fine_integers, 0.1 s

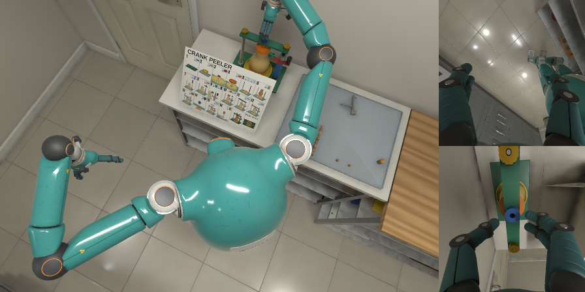R 560 -379 292, -1 1 -100, -70 72 1, 42, tips 0 -30 145, 12 30 147, -12 29 146. L 232 430 277, 0 0 -100, 0 -100 0, 126, tips 0 75 145, 12 -74 147, -12 -74 147. Base. Camera -98 92 1131, 28 -11 -95, -35 -94 0
55986,-37873,29174,11844,-29064,-107,4249,0,-3021,14504,1152,2954,14666,-1151,2922,14635,23185,43013,27679,31411,1,-28,12610,0,7514,14544,1152,-7404,14655,-1152,-7405,14655,0,0,0

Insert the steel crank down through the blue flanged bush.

55681,-38234,29247,11655,-29137,-107,4110,0,-2829,14503,1151,2710,14663,-1151,2728,14632,23189,43010,27682,31411,1,-27,12610,0,7514,14544,1152,-7404,14655,-1152,-7404,14655,7,11,-2
